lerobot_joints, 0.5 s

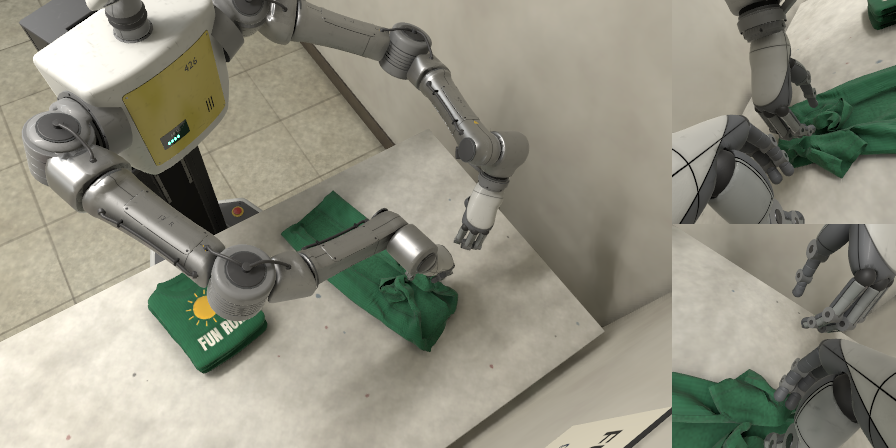R joints 80 17 -89 72 77 -46 18, 688 119 94, -10 -15 -98, 52 84 -18, 34, tips 14 26 134, 25 76 135, 7 76 135, -11 76 132. L joints 54 49 -45 82 88 -70 -36, 718 255 142, -3 9 -100, -34 94 9, 38, tips 14 -24 134, 25 -77 136, 7 -78 135, -12 -78 131. Torso joints 776. Base. Camera 748 -371 1165, -25 39 -89, 81 58 3
{"right_j1.pos": 80.5, "right_j2.pos": 17.1, "right_j3.pos": -88.6, "right_j4.pos": 72.4, "right_j5.pos": 77.4, "right_j6.pos": -46.0, "right_j7.pos": 17.9, "right_grip.pos": 33, "right_thumb_x.pos": 14.5, "right_thumb_y.pos": 25.6, "right_thumb_z.pos": 133.9, "right_index_x.pos": 24.8, "right_index_y.pos": 75.6, "right_index_z.pos": 134.9, "right_middle_x.pos": 6.6, "right_middle_y.pos": 75.6, "right_middle_z.pos": 135.2, "right_ring_x.pos": -11.4, "right_ring_y.pos": 76.3, "right_ring_z.pos": 131.7, "left_j1.pos": 53.9, "left_j2.pos": 48.5, "left_j3.pos": -44.7, "left_j4.pos": 81.7, "left_j5.pos": 87.7, "left_j6.pos": -70.4, "left_j7.pos": -36.5, "left_grip.pos": 36, "left_thumb_x.pos": 14.1, "left_thumb_y.pos": -23.8, "left_thumb_z.pos": 134.4, "left_index_x.pos": 25.1, "left_index_y.pos": -77.5, "left_index_z.pos": 135.6, "left_middle_x.pos": 6.7, "left_middle_y.pos": -77.9, "left_middle_z.pos": 135.4, "left_ring_x.pos": -11.8, "left_ring_y.pos": -78.1, "left_ring_z.pos": 131.3, "t1.pos": 775.7, "forward.pos": 0.0, "left.pos": 0.0, "turn_left.pos": 0.0}

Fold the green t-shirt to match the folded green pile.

{"right_j1.pos": 81.2, "right_j2.pos": 22.7, "right_j3.pos": -89.9, "right_j4.pos": 80.4, "right_j5.pos": 72.5, "right_j6.pos": -45.2, "right_j7.pos": 26.8, "right_grip.pos": 34, "right_thumb_x.pos": 14.5, "right_thumb_y.pos": 24.6, "right_thumb_z.pos": 133.9, "right_index_x.pos": 24.8, "right_index_y.pos": 76.6, "right_index_z.pos": 134.9, "right_middle_x.pos": 6.6, "right_middle_y.pos": 76.6, "right_middle_z.pos": 135.2, "right_ring_x.pos": -11.4, "right_ring_y.pos": 77.3, "right_ring_z.pos": 131.7, "left_j1.pos": 52.8, "left_j2.pos": 48.8, "left_j3.pos": -43.6, "left_j4.pos": 82.2, "left_j5.pos": 89.0, "left_j6.pos": -69.5, "left_j7.pos": -38.4, "left_grip.pos": 36, "left_thumb_x.pos": 14.3, "left_thumb_y.pos": -23.6, "left_thumb_z.pos": 134.4, "left_index_x.pos": 25.0, "left_index_y.pos": -77.5, "left_index_z.pos": 135.6, "left_middle_x.pos": 6.7, "left_middle_y.pos": -77.9, "left_middle_z.pos": 135.4, "left_ring_x.pos": -11.8, "left_ring_y.pos": -78.1, "left_ring_z.pos": 131.2, "t1.pos": 775.3, "forward.pos": 0.1, "left.pos": 0.2, "turn_left.pos": 0.0}
